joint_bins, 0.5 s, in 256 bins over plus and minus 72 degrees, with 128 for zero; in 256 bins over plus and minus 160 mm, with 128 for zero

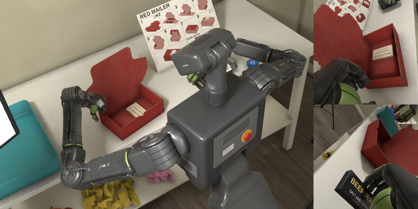R joints 15 68 -18 106 97 -60 -72, 441 -318 83, 34 -1 -94, 16 99 4, 39, tips 14 19 124, 20 73 126, 3 73 125, -13 69 121, -28 68 109. L joints 54 42 -40 98 79 -81 -23, 507 170 163, 0 0 -100, -46 89 0, 34, tips 15 -22 125, 21 -71 125, 4 -71 125, -13 -72 121, -27 -74 109. Torso joints 416. Base. Camera -654 700 1391, 59 -41 -69, -64 -76 -9

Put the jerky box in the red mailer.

143 117 118 132 116 121 142 66 128 128 128 128 128 128 128 128 128 128 128 128 128 128 128 128 128 128 128 128 128 128 89 128 128 128 128 128 128 128 128 128 128 128 128 128 128 128 128 128 128 128
